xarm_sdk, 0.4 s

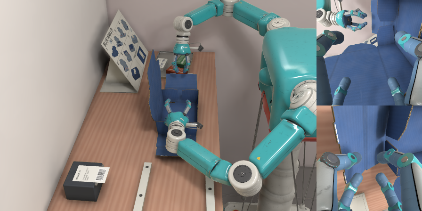R 475 -251 1011, 4 36 -93, 71 64 28, 33, tips 0 -24 123, 24 0 123, 0 23 123, -23 0 123. L 477 67 1010, 1 -100 -8, -67 5 -74, 92, tips 0 53 123, 52 0 123, 0 -52 123, -53 0 123. Base. Camera 411 1330 1928, 9 -81 -58, -100 -8 -4
right.set_servo_cartesian([475.5, -250.9, 1010.8, 163.5, -13.3, 135.9])
right.set_gripper_position(224)
right.move_thumb(0.0, -23.5, 122.9)
right.move_index(23.6, 0.0, 122.8)
right.move_middle(0.0, 23.1, 122.8)
right.move_ring(-23.5, 0.0, 122.8)
left.set_servo_cartesian([476.5, 67.4, 1009.7, -96.0, -41.7, -175.5])
left.set_gripper_position(619)
left.move_thumb(0.0, 52.9, 123.2)
left.move_index(52.4, 0.0, 123.1)
left.move_middle(0.0, -52.4, 123.1)
left.move_ring(-52.7, 0.0, 123.1)
base.move(0.0, 0.0, 0.0)

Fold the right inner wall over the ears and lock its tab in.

right.set_servo_cartesian([473.6, -315.5, 980.8, 159.0, -19.1, 137.8])
right.set_gripper_position(226)
right.move_thumb(0.0, -23.1, 123.0)
right.move_index(23.2, 0.0, 122.7)
right.move_middle(0.0, 22.9, 122.7)
right.move_ring(-23.3, 0.0, 122.7)
left.set_servo_cartesian([472.6, 66.3, 997.4, -96.3, -41.9, -175.5])
left.set_gripper_position(715)
left.move_thumb(0.0, 66.3, 120.4)
left.move_index(52.5, 0.0, 122.7)
left.move_middle(0.0, -52.7, 123.1)
left.move_ring(-57.5, 0.0, 122.3)
